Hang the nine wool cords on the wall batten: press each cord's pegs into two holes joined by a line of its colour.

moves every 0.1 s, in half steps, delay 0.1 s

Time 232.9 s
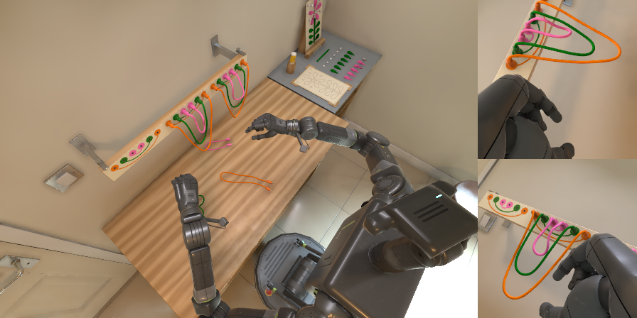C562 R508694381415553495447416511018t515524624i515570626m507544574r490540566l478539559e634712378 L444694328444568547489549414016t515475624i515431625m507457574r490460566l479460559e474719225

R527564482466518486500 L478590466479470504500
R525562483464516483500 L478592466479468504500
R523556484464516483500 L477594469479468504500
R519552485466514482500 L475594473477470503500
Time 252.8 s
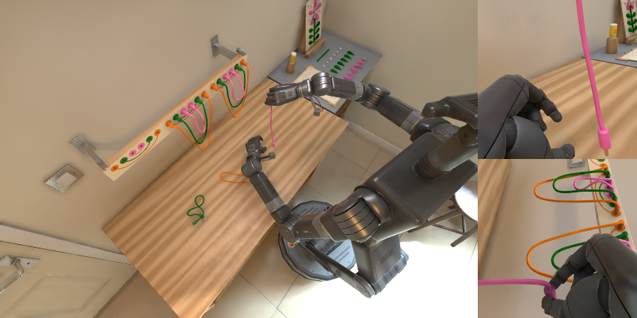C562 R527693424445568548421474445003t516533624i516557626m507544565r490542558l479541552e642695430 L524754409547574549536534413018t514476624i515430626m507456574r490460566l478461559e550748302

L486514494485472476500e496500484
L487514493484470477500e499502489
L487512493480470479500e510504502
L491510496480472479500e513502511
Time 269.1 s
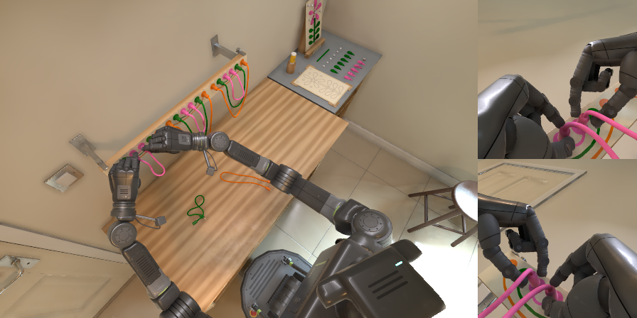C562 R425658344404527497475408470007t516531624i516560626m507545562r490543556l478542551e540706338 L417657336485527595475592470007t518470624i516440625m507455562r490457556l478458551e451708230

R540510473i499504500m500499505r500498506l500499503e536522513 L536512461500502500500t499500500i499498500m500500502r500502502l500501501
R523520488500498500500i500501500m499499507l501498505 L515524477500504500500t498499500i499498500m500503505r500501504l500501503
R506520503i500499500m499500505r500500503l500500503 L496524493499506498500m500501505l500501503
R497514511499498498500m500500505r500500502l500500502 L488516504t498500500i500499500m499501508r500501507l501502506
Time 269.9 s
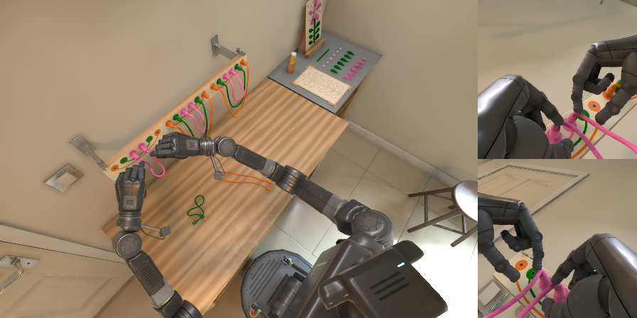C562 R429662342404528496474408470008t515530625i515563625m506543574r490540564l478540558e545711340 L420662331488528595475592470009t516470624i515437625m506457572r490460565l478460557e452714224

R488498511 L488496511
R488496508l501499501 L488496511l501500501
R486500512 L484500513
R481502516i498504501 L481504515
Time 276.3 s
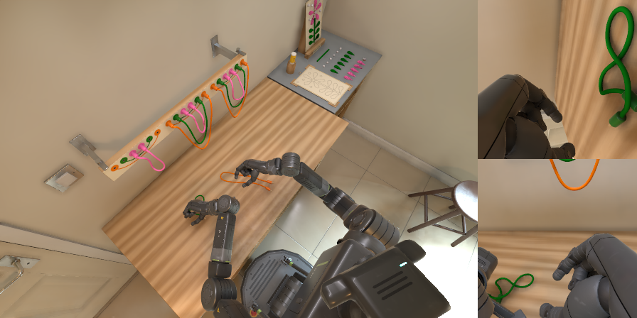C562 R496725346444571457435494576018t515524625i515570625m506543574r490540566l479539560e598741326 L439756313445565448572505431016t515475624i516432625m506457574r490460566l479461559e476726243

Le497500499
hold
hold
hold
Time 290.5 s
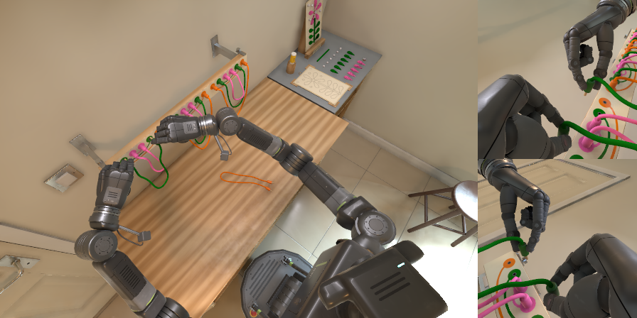C562 R434648346412547505457425449001t515536624i516560625m506545563r490542556l478542551e547689350 L416649326480547586457574449002t515464625i516441626m506455564r490457557l478458551e445696227

Lt500490497
hold
R503498496t503515495r499501500
hold
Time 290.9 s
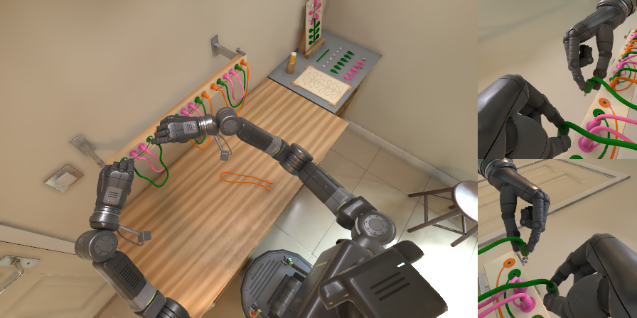C562 R434648346412547505457425449001t515536624i516560625m506545563r490542556l478542551e547689350 L417649326480547586457574449001t514464625i516440626m506455564r490457557l478458551e445696227

hold
hold
hold
hold
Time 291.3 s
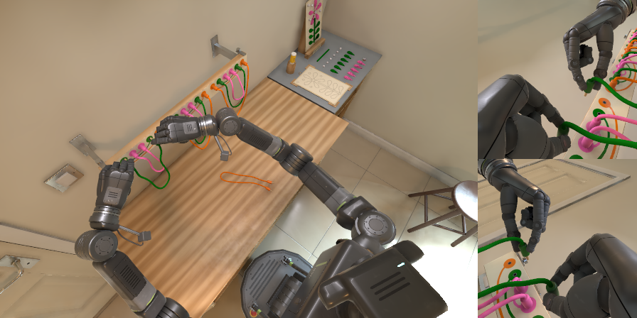C562 R434648346412547505457425449001t516536624i516560625m506545563r490543556l478542551e547690350 L417649326480547586457574449001t514464625i516440626m506455564r490457557l478458551e445696227

hold
hold
hold
hold
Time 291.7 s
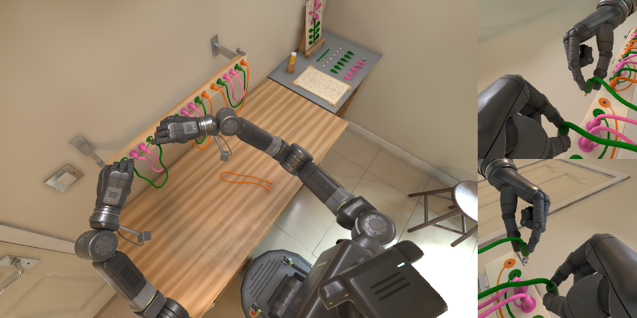C562 R434648346412547505457425449001t516536624i516560625m506545563r490543556l478542551e547690350 L417649326480547586457574449001t514464625i516440626m506455564r490457557l478458551e445696227

hold
Lt502490497
R504502498e504498503 L502502499
R503518501 L502516499501498502500
R498532505 L502532499504496503500
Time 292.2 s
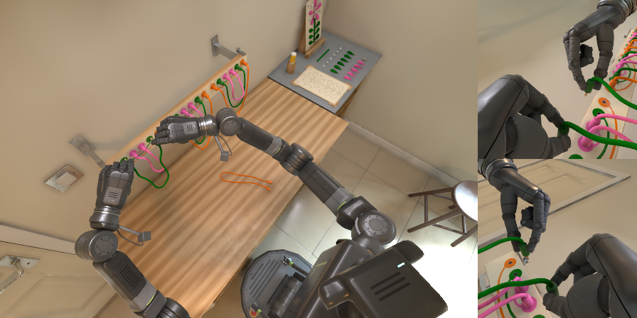C562 R434649346412547506457425449001t516536624i516560625m506545563r490543556l478542551e547689351 L416649326479547586457574449001t514464625i516440626m506455564r490457557l478458551e445696227

R492544511500502500500 L495542503505494504500
R487540514 L488538506505494504500
R485524515 L486522512503496505500
R486508512 L488508511502498504500
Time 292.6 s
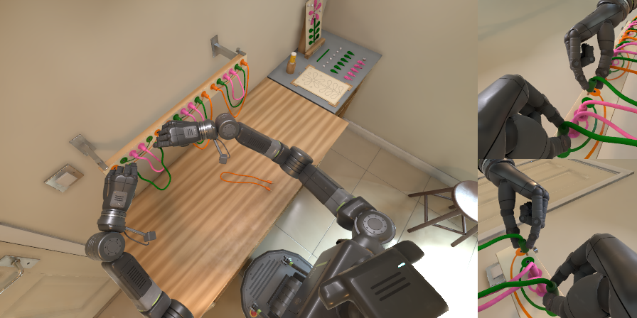C562 R432657348412547506457425449001t516536624i516560625m506545563r490543556l478542551e548694350 L415657327475544586457574449001t514464625i516440626m506455564r490457557l478458551e447702226

R494498505 L495498507
hold
hold
R502498499
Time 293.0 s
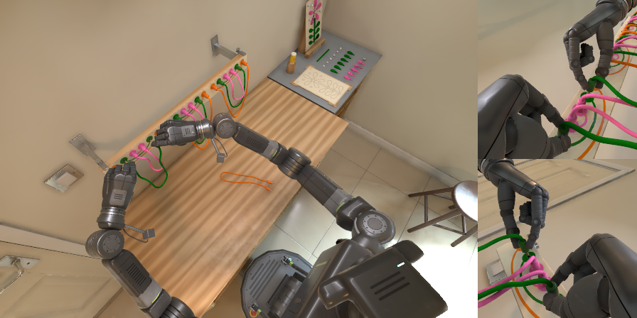C562 R430658350412547506457425449001t516536624i516560625m506545563r490543556l478542551e546694349 L413657329474543586456574449001t514464625i516440626m506455564r490457557l478458551e447702227

hold
R502498499
hold
hold
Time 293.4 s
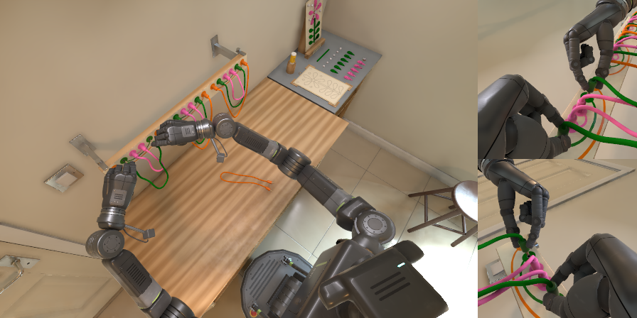C562 R430658350412547506457425449001t516536624i516560625m506545563r490543556l478542551e546694348 L413657329474544586456574449001t514464625i516440626m506455564r490457557l478458551e447702227

R500498500 L499498498
R497496504 L496498500
R496496505 L495496503
R496498502 L496496505
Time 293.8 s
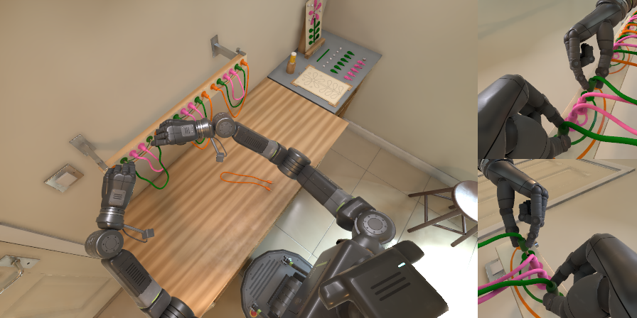C562 R430658350412547506457425449001t516536624i516560625m506545563r490543556l478542551e546693348 L412657329474543586456574449001t514464625i516440626m506455564r490457557l478458551e447702227

R496498502 L497498504
R497496504 L499498503
hold
hold
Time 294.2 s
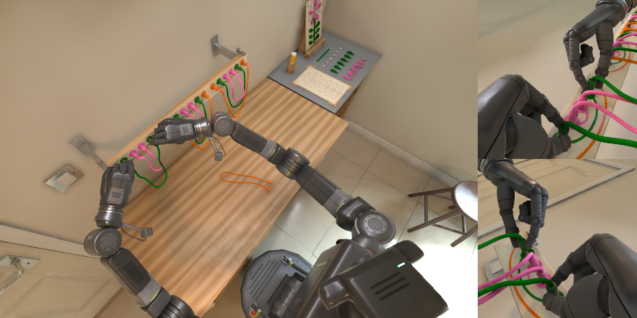C562 R428658351412547506457425449001t516536624i516559625m506545563r490543556l478542551e544693348 L411657330474543586456574449001t514464625i516441626m506455564r490457557l478458551e447701228

hold
hold
Rt501518493i502484494 L500498500t502488496i501511496
R500500500t502525489i504476490 Lt502486495i502513495r500500499
R499500503t502526489 L498498501i502514495m500500499
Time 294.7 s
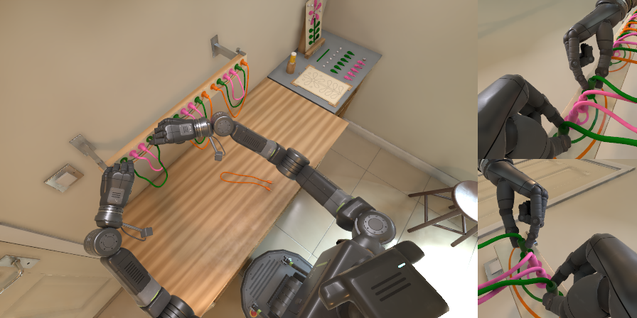C562 R428658351412547506457425449001t516536624i516559625m506545563r490543556l478542551e544693348 L411657330474543586456574449001t514464625i516441626m506455564r490457557l478458551e447701228

R496502505i505475489 L496500505
R493502508 L492500506t502486496
R491502509 L488502508t502483494i503516494
R489504513 L487504509500498500500t502480493i503519493
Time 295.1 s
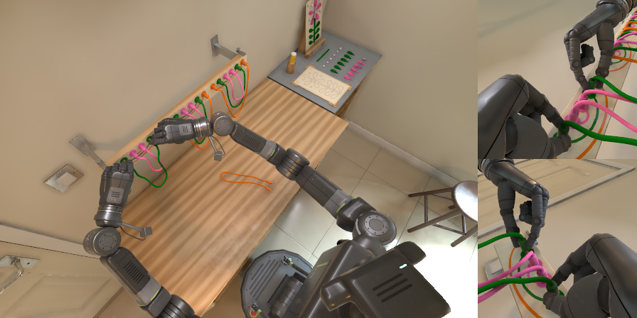C562 R428658351412547506457425449000t516537624i516560625m507545563r490543556l478542551e543692347 L411657330474543586456574450001t515464625i516441625m506455563r490457556l478458551e447700229

R489504513 L488506511t501478492i504521492
L490504507t501476490i504524490
R492504511 Lt501474489i504526488
Lt502473488i502527487
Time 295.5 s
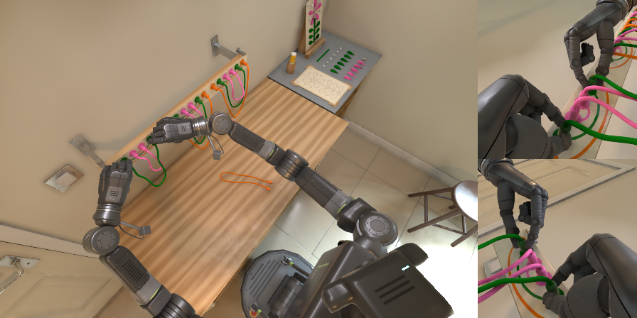C562 R427658352412547506457425449000t517537624i516560625m507545563r490543556l478542551e542692346 L409658331474543586456574449000t516463625i519441626m506455563r490457556l478458551e447699230

R494504510
Li503527488
hold
hold
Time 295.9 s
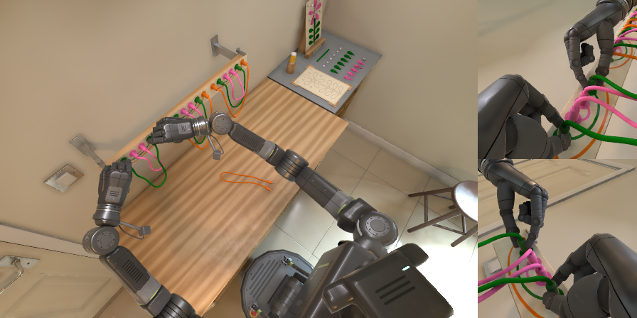C562 R427658352412547506457425449000t517537624i516560625m507545563r490543556l478542551e542692346 L409657331474543586456574450000t515463624i516441625m506455563r490457556l478458551e447699230

R495504507t500515494i503484494 L494502505t502483494i503517494
R497502506t500503499i501497499 L497502504t500497499i500503499
R499502503t500499500i500501500 L499500503t500501500i500499500
R502500499502502499500t500499500i499501500 L502500499t500502500i499499500
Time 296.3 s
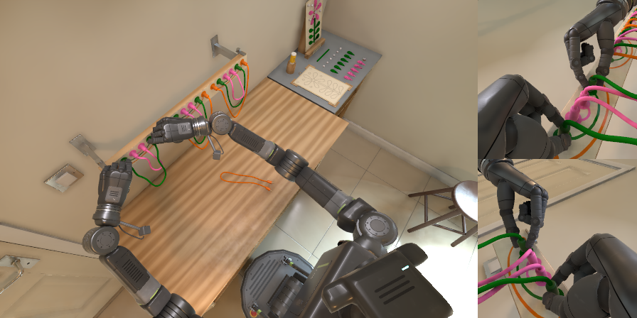C562 R427658352412547506457425449001t517537624i516560625m507545563r490543556l478542551e542692346 L409657331474543586456574450000t515463625i517440626m506455563r490457556l478458551e447699230

R516498487t499498500i499501500 L514498488t500502500i500499500
R531494473t500497500i500501500 L530498475t500502500i499498500
R547496460i500502500 L543496462t500505500i499497499m500501503r500501502l500501502
R553500459e547520521 L548498457i499497499m500500504r500503504l501502503
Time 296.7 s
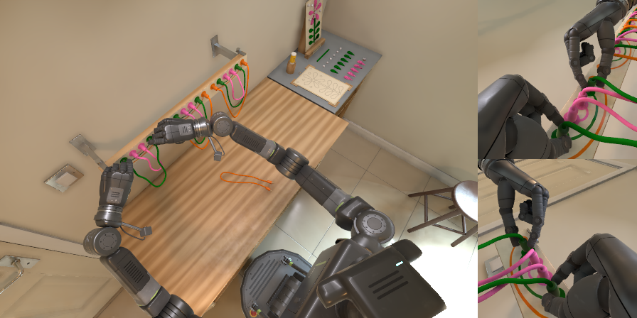C562 R429658351412547507456426449004t517534624i515563626m507545563r490543556l478542551e545693348 L411658329473544586456574449005t515466625i516437626m506455563r490457556l478458551e447701228

R543508475t499497500i500500499m500500502r500500503l500499501e541516517 L531506464499504498500i500499500m500503506r500502506l501502506
R529514494500498500500i500499500m500499507r500498506l501498505 L511514478497506495500i500501500m500501506r500501503l500500504
R509514509t498498500m500499505r500499504l500499504 L494516492495508494500m500500504r500500502l500500503
R498508514499496498500m500497505r500498505l501499506 L486512503495508494500m500499504r500500502l500500502
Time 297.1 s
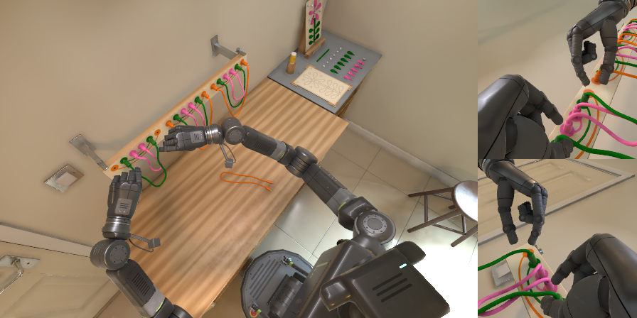C562 R437660346412547507456426449008t517531624i515564625m507544565r490542559l478540552e553697352 L418659322476544586456574449009t515470625i515435626m507458569r490460562l478460556e447706222

R489504514m500498504r500499504 L484502508m500499504
R487498514r500498503l501499504 L486498512m500500502r500500502l500500502
R486496512r500500502l500500502 L486496512m500500502r500500502
R486496512m500501502r500500502 L486496512r500500502l501500501
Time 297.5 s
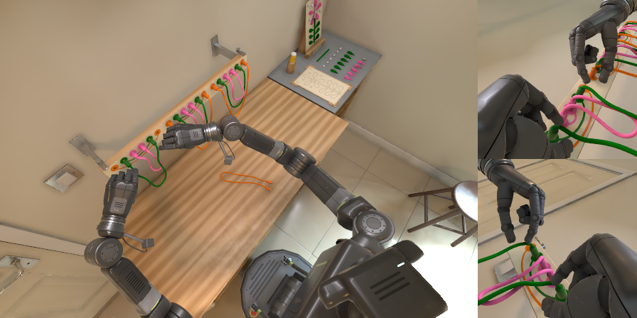C562 R435661349412548505457426448007t515531624i515563626m507542571r490540564l479539558e551697351 L414661324480547586457574449009t515470625i515436625m507457573r490460564l478460558e447704224

R489496510 L488498511r500500502
R490496512 L489496510l501501501
R488500515i499502500m500501501 L484500513
R483504520 L479504516i499497501
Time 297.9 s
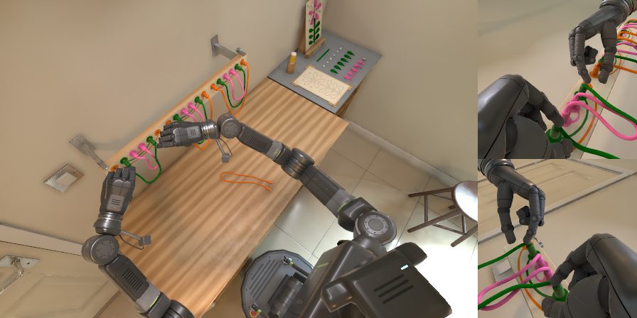C562 R434660350412547505457426448006t515531624i516561625m507542573r490540566l478539559e549695349 L413660325480547586456574450007t515470625i516439625m507457574r490460566l479460559e447702226

R481506524i498504500 L475508517i498495501
R478508527 L473510521
R478510527i497506501 L473512521i497493502
R478512527i497506502 L474512520i497493502
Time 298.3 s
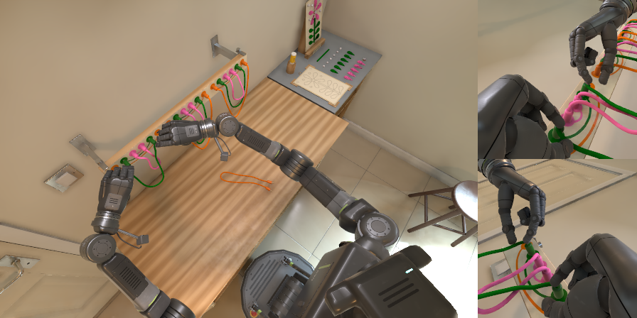C562 R432660351412547504458426447006t515531624i517560624m507543574r490540566l478539559e546694348 L412660326481546587455574450007t515470625i516440624m507457574r490460566l479461560e447700228

L476514519496496497500i497493502
Ri497505502 L479512516
hold
Ri496506501 Li497494501
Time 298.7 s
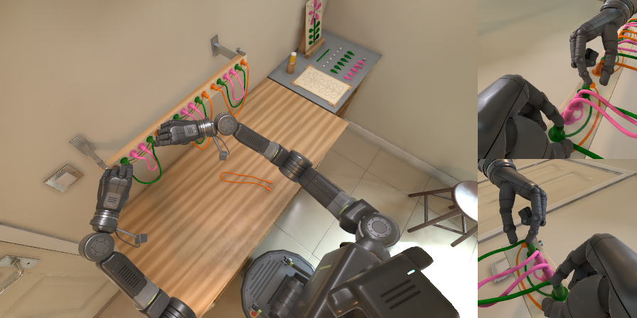C562 R431660351412547504458426447007t515530624i516562625m507543574r490540566l478539559e545694347 L411660327481546587455574450008t515470625i516438625m507457574r490460566l479461560e447699229

Ri496507501
Li496493501
hold
Ri496508501
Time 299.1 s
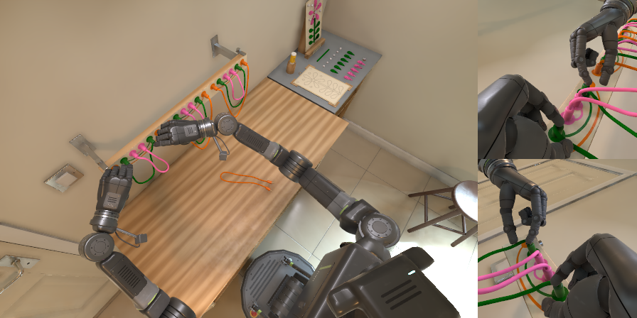C562 R431660351412547504458426447007t515531624i516562625m507543574r490540566l478539559e545694347 L411660327481546587455574450008t515470625i516438625m507457574r490460566l479461560e447699229

hold
Li496492501
Ri496508501
hold
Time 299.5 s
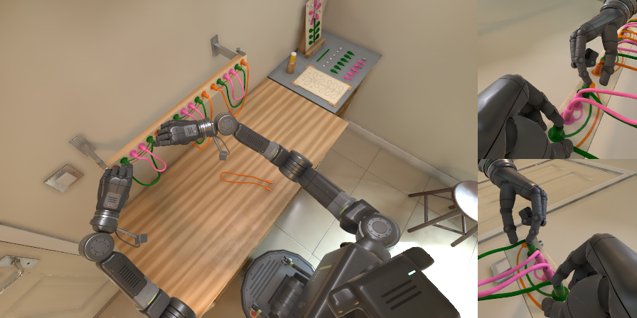C562 R431660351412547504458426447007t515531624i516562625m507543574r490540566l478539559e545694347 L411660327481546587455574450008t515470625i515438625m507457574r490460566l479461560e447699229

Ri495509501
R485506523
Li496492502
Ri495509502 Li496491502
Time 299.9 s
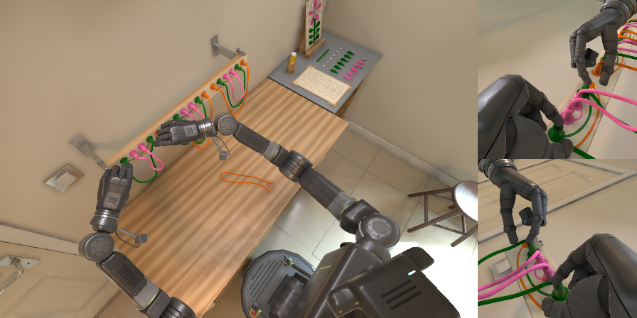C562 R431661351412547504458426447007t515531624i515562625m507543574r490540566l478539559e545694347 L411660327481546587455574450008t515470625i515437625m507457574r490460566l479461560e447699229

hold
Ri495510502
hold
hold
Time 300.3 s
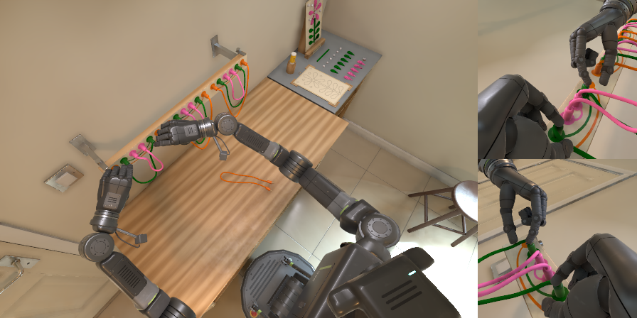C562 R432660351412547504458426447007t515531624i515562625m507543574r490540566l478539559e545694347 L411660327481546587455574450008t515470625i515438626m507457574r490460566l479461560e447699229

Ri495511501
Li495490501
hold
Ri495511501
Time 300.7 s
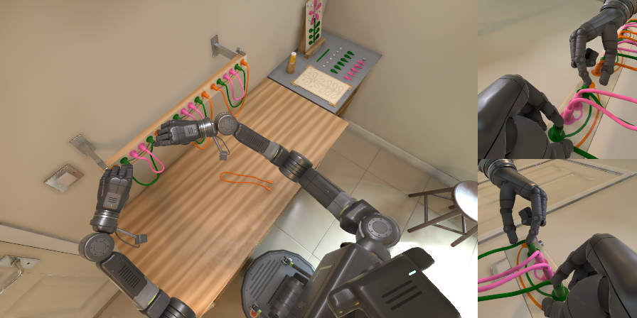C562 R432660351412547504458426447007t515531624i515562625m507543574r490540566l478539559e545694347 L411660327481546587455574450008t515470625i515437626m507457574r490460566l479461560e447699229

hold
Ri495511501
hold
Li495489501
